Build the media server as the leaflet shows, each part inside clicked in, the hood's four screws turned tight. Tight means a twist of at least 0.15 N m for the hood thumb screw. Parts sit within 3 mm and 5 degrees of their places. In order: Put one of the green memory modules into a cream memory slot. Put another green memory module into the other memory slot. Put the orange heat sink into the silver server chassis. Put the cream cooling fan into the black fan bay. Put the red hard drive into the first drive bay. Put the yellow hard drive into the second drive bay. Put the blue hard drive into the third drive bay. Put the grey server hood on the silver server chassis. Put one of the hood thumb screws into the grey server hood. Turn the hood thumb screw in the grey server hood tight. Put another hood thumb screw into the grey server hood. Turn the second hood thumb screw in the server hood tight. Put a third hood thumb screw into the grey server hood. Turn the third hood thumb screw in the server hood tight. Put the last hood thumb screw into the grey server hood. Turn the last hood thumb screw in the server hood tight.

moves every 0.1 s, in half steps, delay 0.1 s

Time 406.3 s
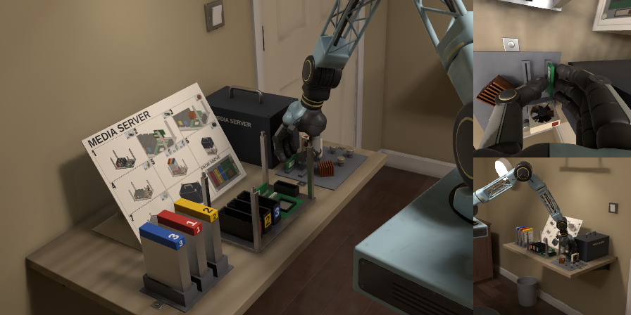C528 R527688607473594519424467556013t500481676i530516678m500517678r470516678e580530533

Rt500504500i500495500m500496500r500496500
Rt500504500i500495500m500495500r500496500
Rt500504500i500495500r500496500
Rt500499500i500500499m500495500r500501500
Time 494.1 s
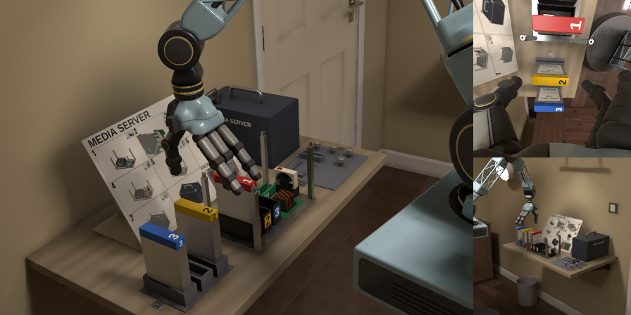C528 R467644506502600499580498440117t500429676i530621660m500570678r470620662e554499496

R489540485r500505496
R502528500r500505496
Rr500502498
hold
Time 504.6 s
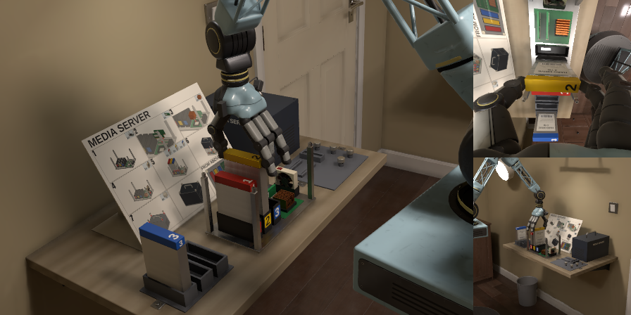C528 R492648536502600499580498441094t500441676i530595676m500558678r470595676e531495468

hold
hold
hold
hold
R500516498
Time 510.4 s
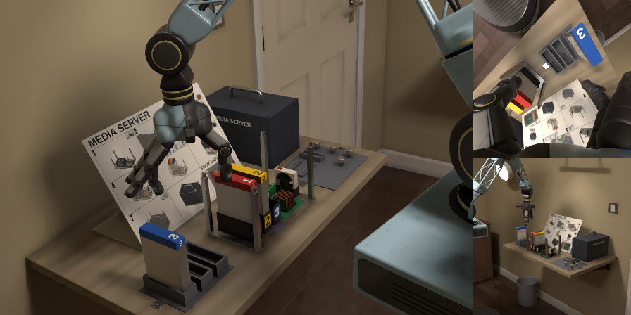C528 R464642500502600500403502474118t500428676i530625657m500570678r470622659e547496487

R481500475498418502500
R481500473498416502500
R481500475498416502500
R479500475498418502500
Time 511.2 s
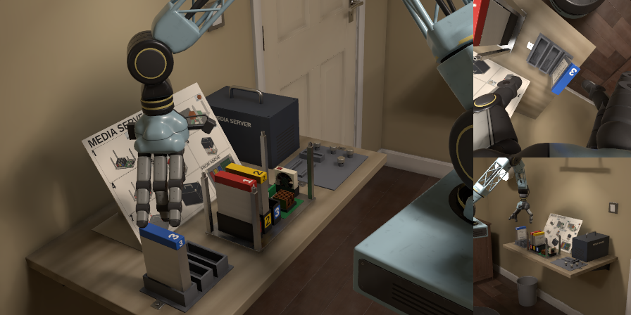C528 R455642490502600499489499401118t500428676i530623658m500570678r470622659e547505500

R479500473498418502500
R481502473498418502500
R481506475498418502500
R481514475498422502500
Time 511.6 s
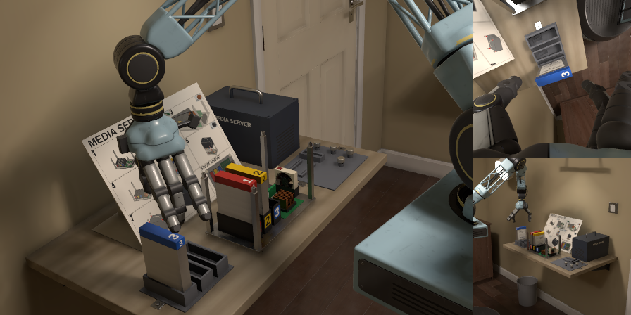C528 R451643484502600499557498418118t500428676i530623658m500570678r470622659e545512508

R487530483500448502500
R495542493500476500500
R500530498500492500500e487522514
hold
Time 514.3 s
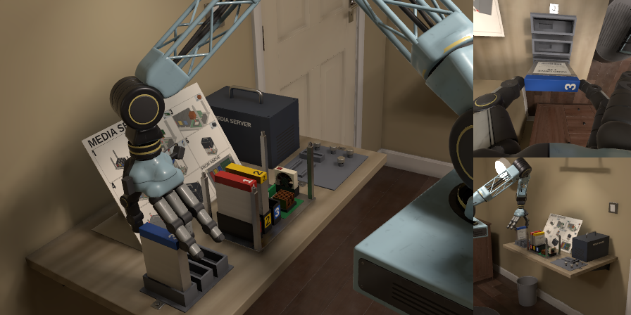C528 R448660481502600499580498440102t500435676i530623658m500560678r470621660e536526515

Rt500504500m500501500
Rt500504500
Rt500501500
Rt500515500i500499500m500474499r500502498
Rt500533497i500496503m500449490r500499501
Rt500546491i500493506m500432478r500495504
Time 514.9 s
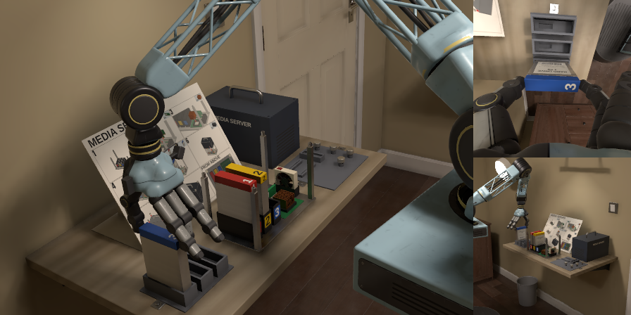C528 R448660481502600499580498440100t500438676i530623658m500561678r470621660e536526515

Rt500546491i500493505r500493506
Rt500548490i500494504m500432477r500492506
Ri500495504r500493505
Ri500492505r500495503
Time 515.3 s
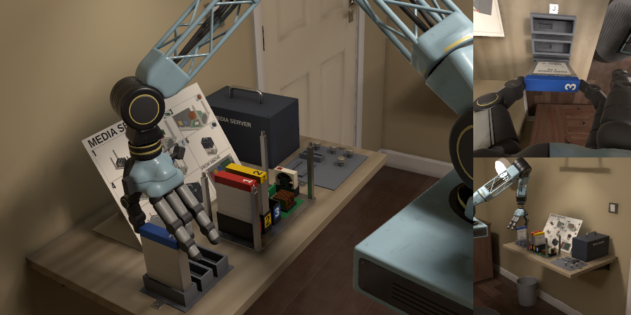C528 R448660481502600499580498440094t500440676i530612667m500558678r470613666e536526515

hold
hold
R500488502i500496502r500504498
R500468502i500495502
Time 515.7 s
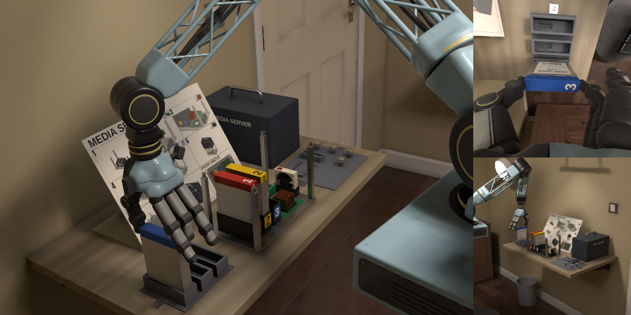C528 R448660481502600499580498440094t500441676i530605672m500558678r470604673e536526515

R500448500
R500434498i500495502
R502422502i500494502r500499500e533470491
R505408507
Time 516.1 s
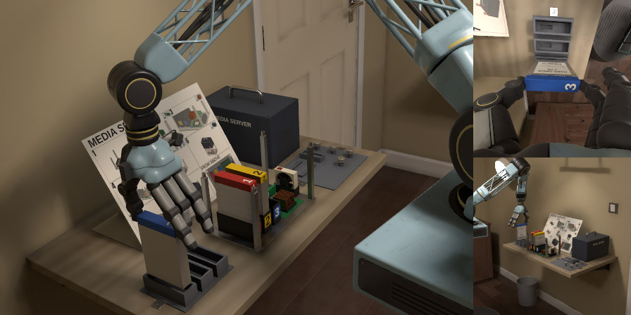C528 R448651481501600499580498440094t500441676i530599674m500558678r470608670e540521513

R512400513r500498501
R516398520r500495503
R524402532
R533410544
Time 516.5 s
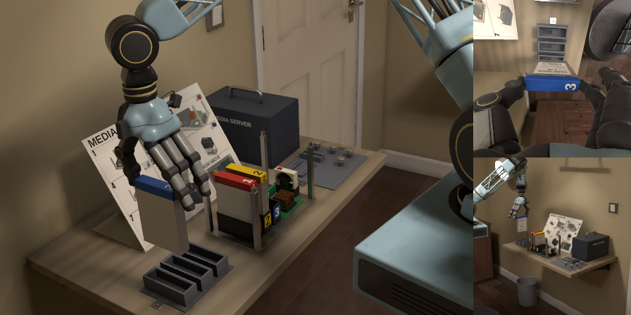C528 R450630483501600499580498440094t500440676i530594676m500558678r470605672e550512510

R543422554e570474499
R549436564
R554452571
R559464576
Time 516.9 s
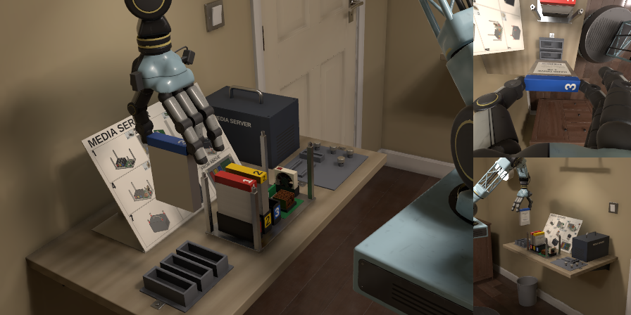C528 R459614495501600499580498440094t500440676i530594676m500558678r470601674e566506509

R563476579
R564488582
R564494582
R564498582e561506513
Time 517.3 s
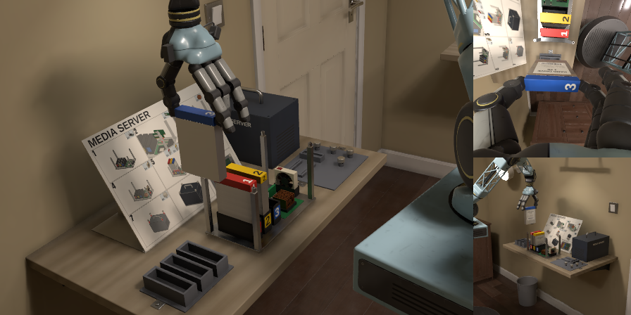C528 R472609512501600499580498440094t500440676i530594676m500558678r470601674e581504510

R564502582e558510515
R564508582e554512514
R561518579e548516515
R558532574
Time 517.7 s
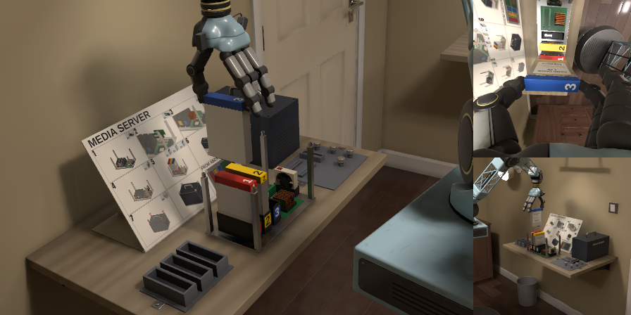C528 R486610530501600498580498440094t500440676i530594676m500558678r470601674e594506513

R548552562
R534574542
R518588522
R507594508
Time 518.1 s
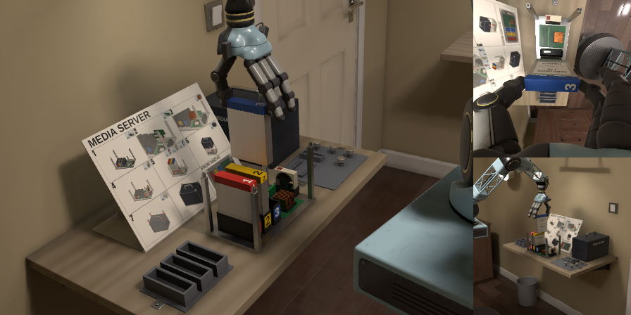C528 R497622543502600498580498440094t500440676i530594676m500558678r470601674e601512519

R500584498502500500500e485534532
R498560498
R500538498
R500522498
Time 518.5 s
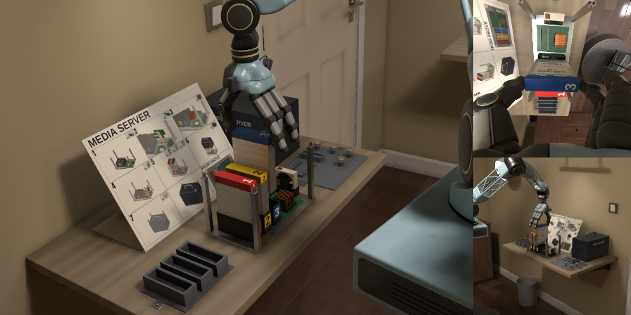C528 R498639544502600499580498440094t500440676i530594676m500558678r470601674e598519526

R500512498
hold
hold
hold
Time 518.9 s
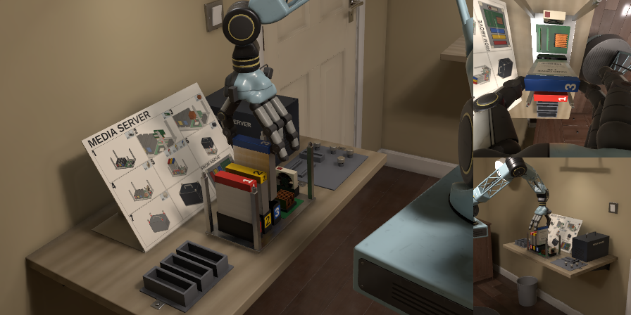C528 R498644544502600499580498440094t500440676i530594676m500558678r470601674e597521527

hold
R502504500
R504512501
R504516501500500498500
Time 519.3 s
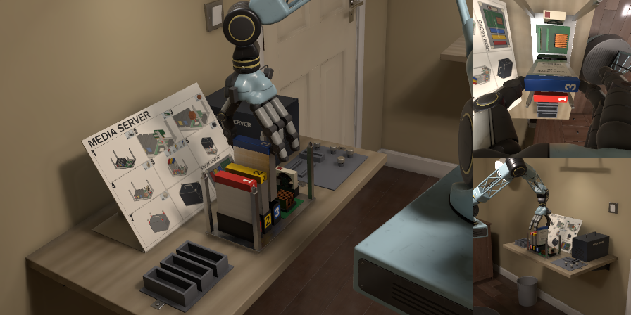C528 R498644544502600499580498440094t500440676i530594676m500558678r470601674e597521527

R502512500
R500510498
R502510498
hold
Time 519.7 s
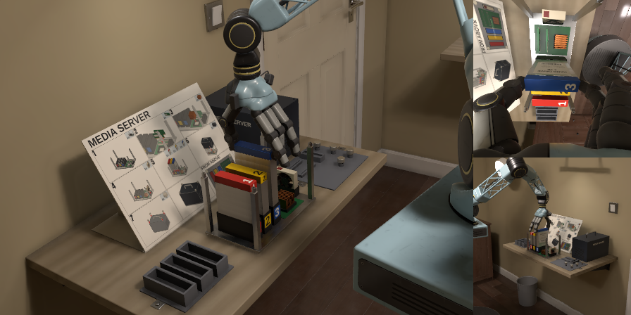C528 R499649544503600499580498440094t500440676i530594676m500558678r470601674e596522528

hold
hold
hold
R500516500
R500536500
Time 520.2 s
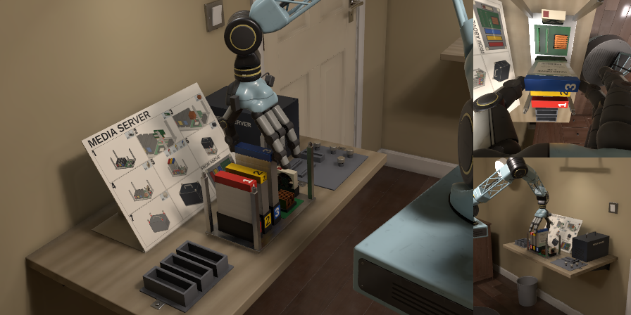C528 R499649544502600499580498440094t500440676i530594676m500558678r470601674e596523528

R498542500
R500534500
R500524498e497518512
R502520498e500516510
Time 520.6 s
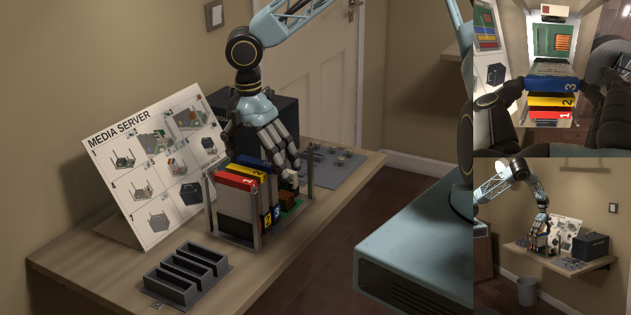C528 R498658544502600499580498440094t500440676i530594676m500558678r470601674e593527531

R502522500
R502528500
R502530498
hold
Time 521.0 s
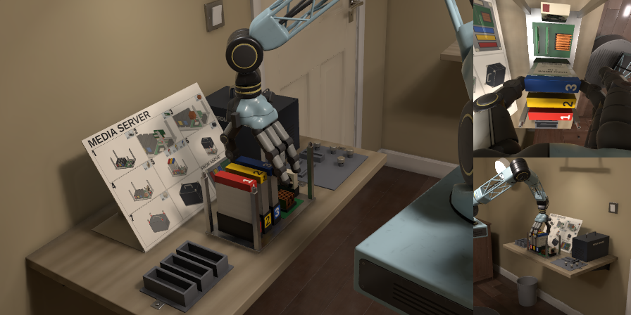C528 R498659544502600500580498440094t500441676i530594676m500558677r470601674e593528532

hold
R502516498
R502508498
R502498498
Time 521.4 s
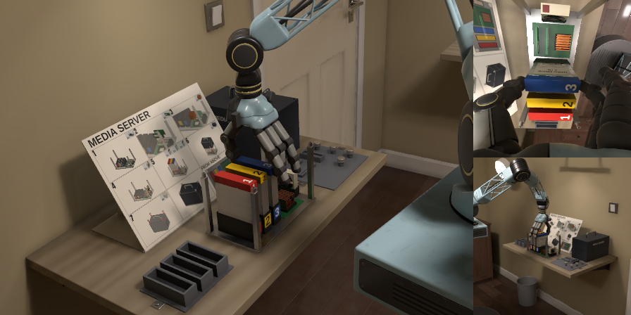C528 R498659544502600500580498440094t500441676i530594676m500558677r470601674e593528532

R502490498
R502490498
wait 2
R500494500t500536496m500438482r500499500
Rt500525501i500499501m500463498r500496501
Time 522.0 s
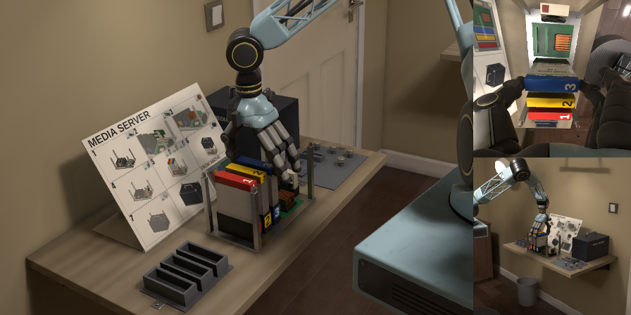C528 R499659544502600499580498440094t500440676i530594676m500557678r470601674e594527532

Rt500496506i500498502m500494506r500493503
R500494500t500477502i500497502m500525503r500492503
Rt500472499m500533498r500493503
Rt500477497i500498501
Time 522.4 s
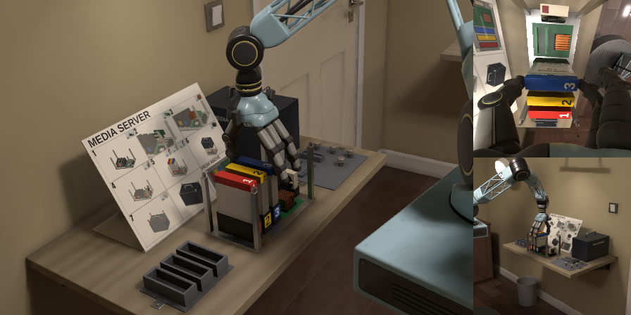C528 R499658544502600500580498440104t500434680i530593677m500561683r470595676e594527531

hold
Rt500493497
Rt500495498
R500488500t500500499i500496500m500497500r500496500
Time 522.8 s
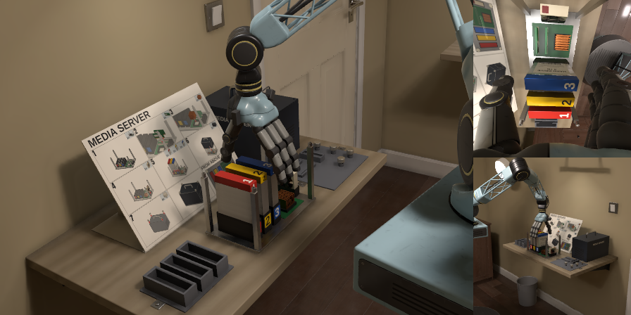C528 R499658544502600499580498440152t500411677i530591678m500590678r470591678e594527532

R500466502500502500500t500505499i500493500m500493500r500493500
R500440508500506500500t500509500i500490500m500490500r500490500
R500418520500508500500t500510500i500490500m500490500r500490500
R500412537500516500500t500509500i500490500m500490500r500490500e521472478
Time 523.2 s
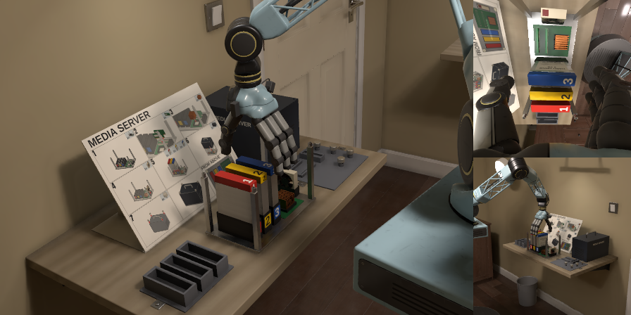C528 R499653545502600499579498439148t500413676i530585679m500585679r470585678e595523529

R498418555500524500500t500508499i500489499m500490499r500490499
R496436575498532502500t500506499i500490499m500490499r500489499
R495454589498540502500t500506500i500490500m500490500r500489500
R497472598500544500500t500507500i500490500m500490500r500489500
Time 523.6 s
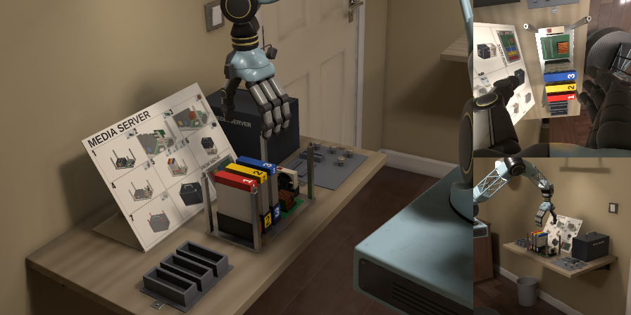C528 R498633556502600499567498426122t500424676i530570678m500570678r470570678e598518525

R496486602500544500500t500508500i500489500m500489500r500489500
R496496602500546500500t500509500i500490500m500490500r500495500
R498502604502546500500t500509500i500495500m500495500r500495500e474534527
R498502604502546500500t500509500i500497500m500496500r500496500
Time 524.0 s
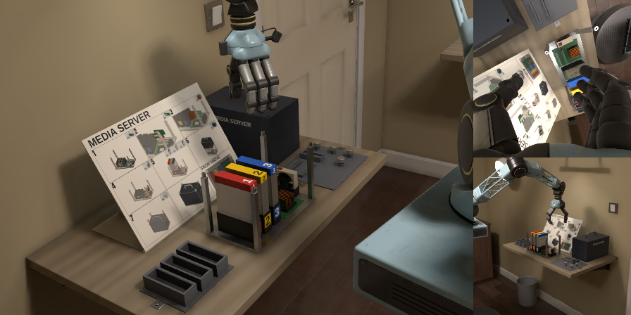C528 R498629575501600497543497410105t500431676i530559678m500559678r470559678e594523529

R496502603500546500500t500506500i500499500m500499500r500499500
R496502603500544500500t500508500i500493500m500493500r500494500
R496502603502546500500t500499499i500499500m500499500r500499500
R498502604502546498500t500501500
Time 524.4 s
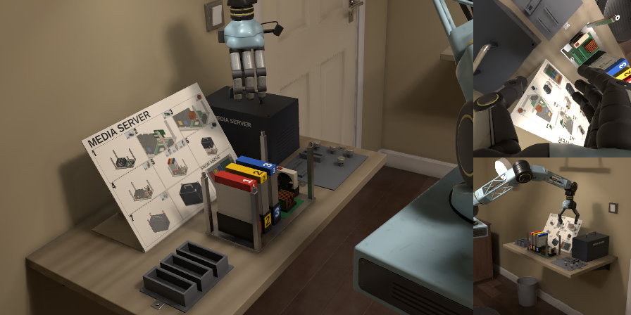C528 R497629601499600496505496400091t500440676i530554678m500554678r470555678e586532535

R496502602500546498500t500503500i500499500m500499500r500499500
R496502595500542500500t500503500i500501500m500501500r500501500
R497502587502538500500m500501500
R497500577502534498500
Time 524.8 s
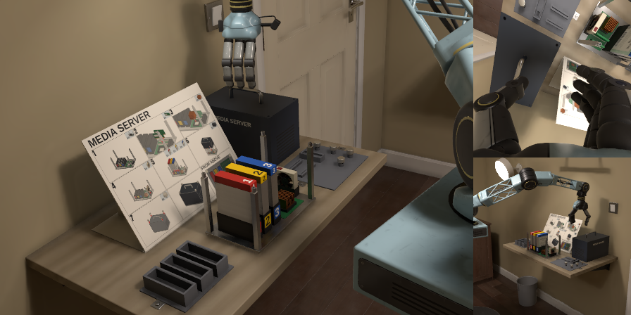C528 R497629623498600495471495404087t500442676i530553678m500553678r470553678e574544541

R495504560502526498500
R497506542502518498500
R501506533502514498500
R499504531500514500500
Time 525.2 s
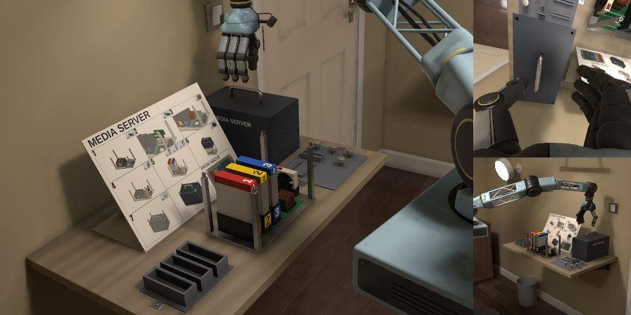C528 R496630636498600496452495412087t500443676i530554678m500554678r470554678e563557543

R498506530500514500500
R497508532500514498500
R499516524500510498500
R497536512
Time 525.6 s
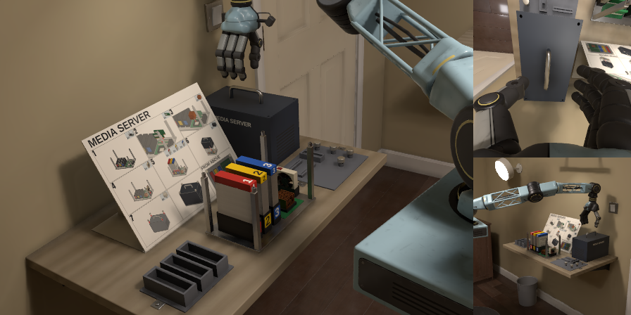C528 R496630643497600495443495418087t500443676i530554678m500554678r470554678e552570544

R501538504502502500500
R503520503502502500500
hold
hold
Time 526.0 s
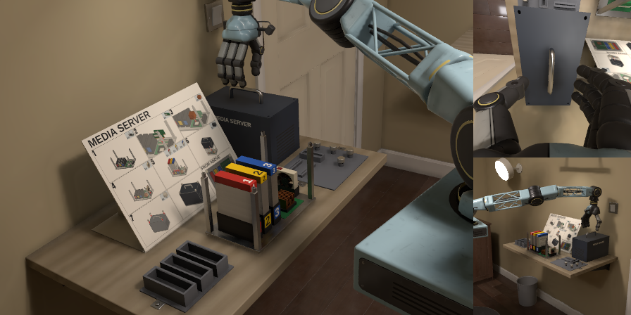C528 R496637645497600496441495420087t500443676i530554678m500554678r470554678e550574545

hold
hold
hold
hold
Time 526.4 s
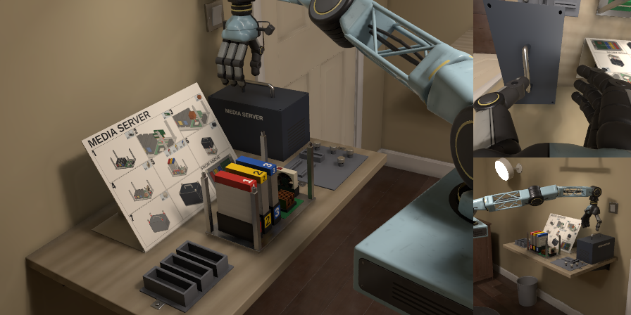C528 R496637645497600496441495420087t500443676i530554678m500554678r470554678e550574544

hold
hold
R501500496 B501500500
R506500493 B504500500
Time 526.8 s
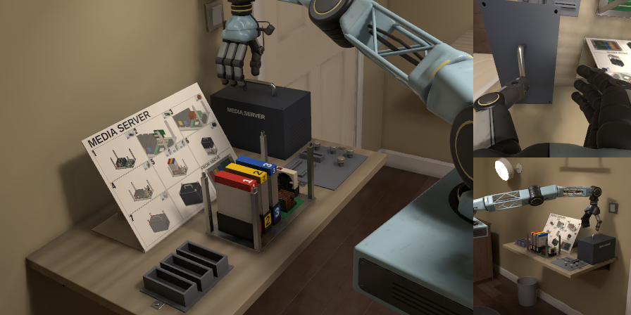C528 R496637645497600496441495420087t500443676i530554678m500554678r470554678e550574544

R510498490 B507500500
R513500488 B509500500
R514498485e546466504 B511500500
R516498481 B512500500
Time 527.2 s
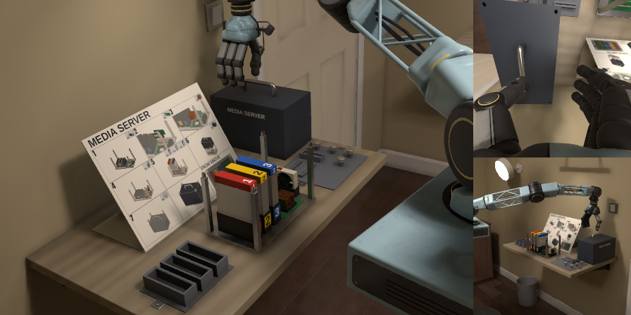C528 R496637645497600496441496420087t500443676i530554678m500554678r470554678e556567547

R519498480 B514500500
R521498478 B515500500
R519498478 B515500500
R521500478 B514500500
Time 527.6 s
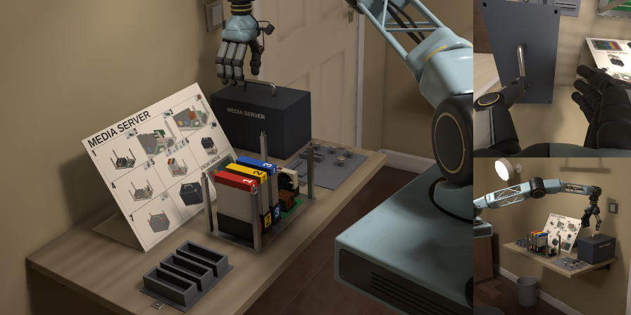C528 R496637645497600497441496420087t500443676i530554678m500554678r470554678e562559551

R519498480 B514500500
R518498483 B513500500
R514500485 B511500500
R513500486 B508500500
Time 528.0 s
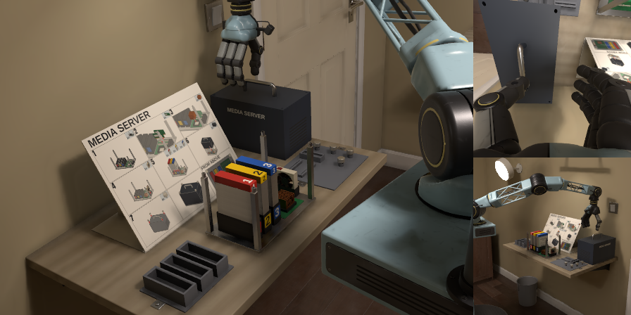C528 R496637645497600496441496420087t500443676i530554678m500554678r470554678e565552554

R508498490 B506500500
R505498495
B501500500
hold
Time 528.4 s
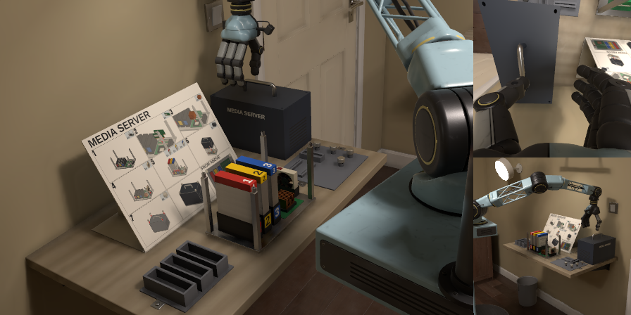C528 R496637645497600496441495420087t500443676i530554678m500554678r470554678e566549556

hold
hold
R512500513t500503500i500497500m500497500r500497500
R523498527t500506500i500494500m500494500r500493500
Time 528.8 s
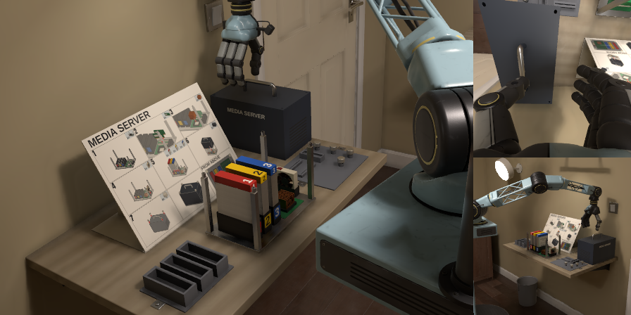C528 R496637645497600496441495420087t500443676i530554678m500554678r470554678e566549556

R535500547t500509500i500490500m500490500r500490500
R541500554500502500500t500505500i500495500m500495500r500495500
R537504547t500505500i500495500m500495500r500495500
R528504533t500505500i500497500m500497500
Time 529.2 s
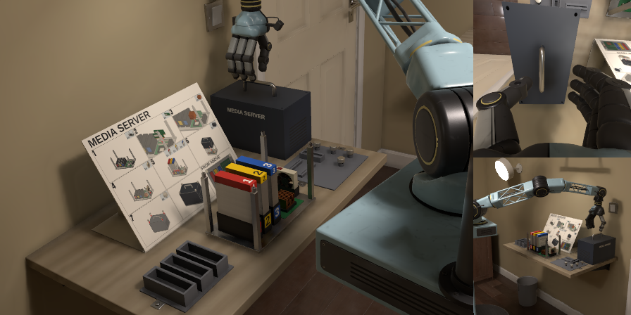C528 R503637653497600496440495420073t500449676i530546678m500546678r470546678e565556558

R513504517m500498500
R503500505t500514498i500492499m500492499r500493499
Rt500502500i500499500m500499500r500499500
Ri500501500
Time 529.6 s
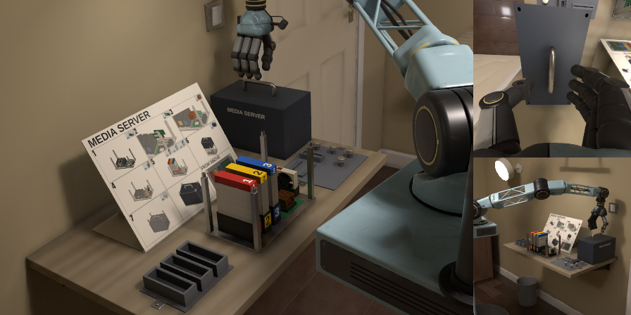C528 R507637658497600496440495420060t500458675i530541678m500541678r470541678e563560559

R500504500t500500501i500499501m500499501r500499501
R500522498t500505500i500494500m500495500r500495500
R500542498t500510500i500490500m500491500r500491500
R500546498t500512500i500489500m500489500r500489500
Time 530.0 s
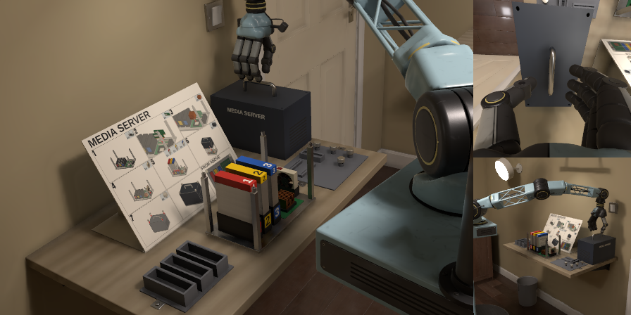C528 R507640658497600496440495420056t500459676i530539678m500539678r470539678e564560559

R500536500t500512500i500489500m500488500r500488500
R500518500t500505499i500498500m500498500r500498500
Rt500518495i500490498m500491498r500491498
Rt500502500i500498500m500498500r500498500
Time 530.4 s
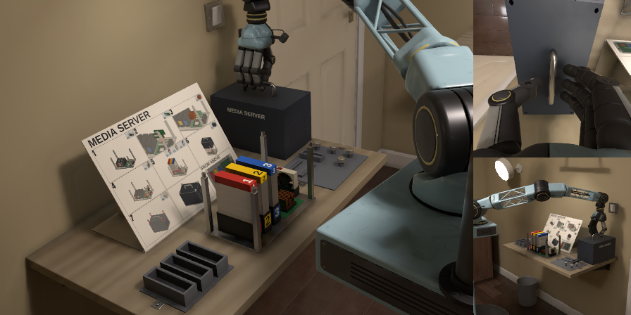C528 R507647658497600496440495420036t500470676i530529678m500529678r470529678e564563560

Rt500505499i500497499m500497499r500497499
Rt500496502i500501501m500501501r500501501
Rt500501502i500497501m500497501r500497501
Rt500502502
R500498498t500504501i500495500m500495500r500495500
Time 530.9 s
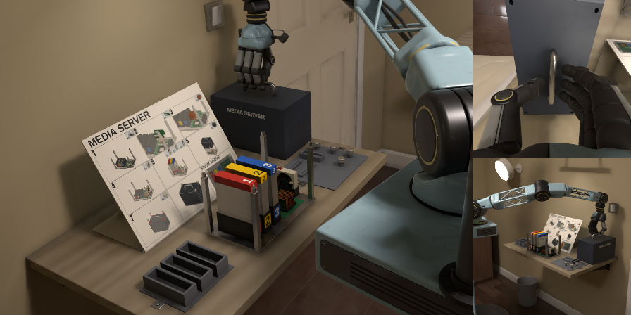C528 R507647658497600496440495420027t500475676i530525678m500525678r470525678e564563560

Rt500505500i500494500m500494500r500494500
R500498500t500506500i500494500m500494500r500494500
Rt500506500i500495500m500495500r500495500
Rt500506500i500494500m500494500r500494500
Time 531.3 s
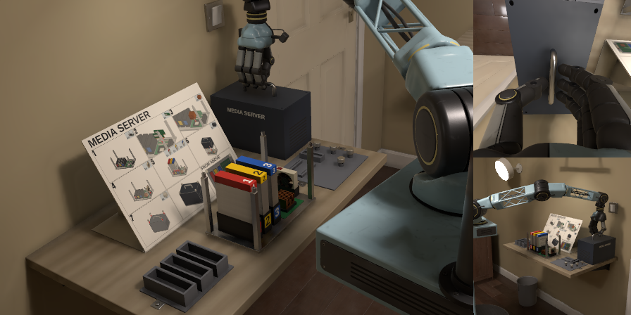C528 R507647658497600496440495420015t500481676i530518678m500519678r470519678e565563560

Rt500506500i500494500m500494500r500494500
Rt500500499i500494500m500494500r500495500
Rt500504498i500497499m500498499r500498499
Rt500514494i500493497m500494497r500494497
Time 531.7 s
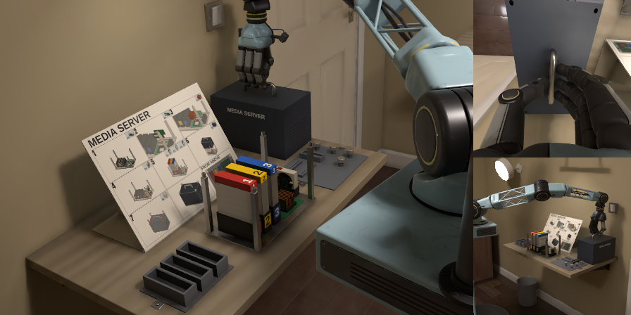C528 R507647658497600496440495420009t500482677i530514679m500514679r470515679e564563560

Rt500525488i500488494m500489495r500490495
Rt500530485i500485493m500485494r500486494
Rt500528485
R500498500500498500500
Ri500484493
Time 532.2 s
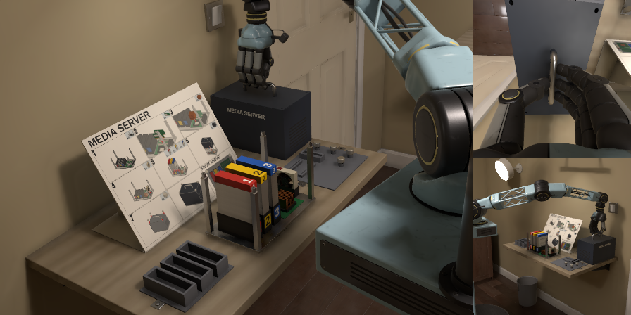C528 R507647658497600496440495420005t500485676i530514678m500514678r470514678e564563560

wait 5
R500496498
R500480498500500500500
R501462494500502500500
R509438479500508500500e527454488
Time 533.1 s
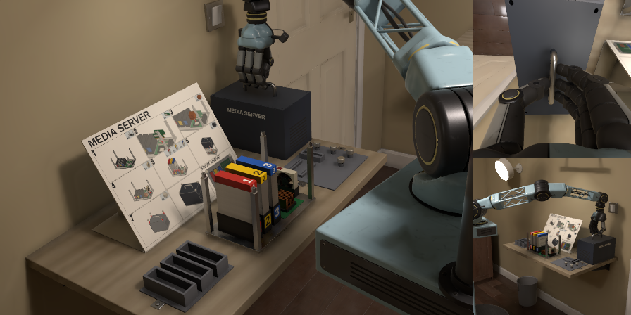C528 R507646658497600496440495420005t500485676i530514678m500514678r470514678e565562560

R517420461500512500500
R526410448500516500500
R525408442498518500500
R525408440498520500500
